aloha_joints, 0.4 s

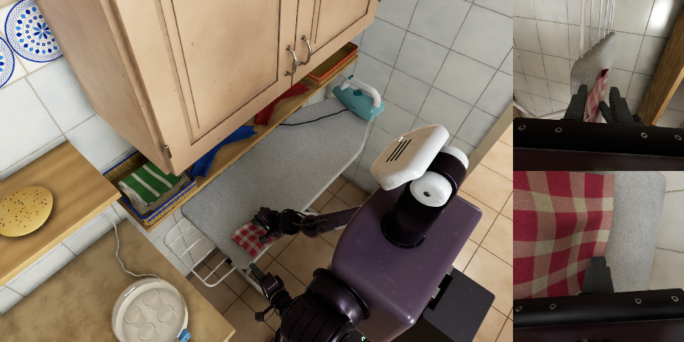R joints 5 20 -53 87 23 -40 -59, 500 -61 902, 70 10 -71, 70 10 71, 0. L joints -9 25 -70 81 60 4 -56, 370 83 910, 96 -17 -24, 24 0 97, 30. Torso joints 944. Base. Camera 41 399 2140, 40 -42 -81, -74 -68 -2
[-0.160, 0.443, -1.224, 1.412, 1.040, 0.078, -0.980, 0.28, 0.086, 0.358, -0.926, 1.515, 0.399, -0.697, -1.035, 0.00, 0.944, 0.000, 0.000, 0.000]

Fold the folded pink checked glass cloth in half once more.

[-0.160, 0.443, -1.224, 1.412, 1.039, 0.078, -0.980, 0.28, 0.086, 0.353, -0.929, 1.499, 0.398, -0.685, -1.032, 0.00, 0.944, 0.000, 0.000, 0.000]
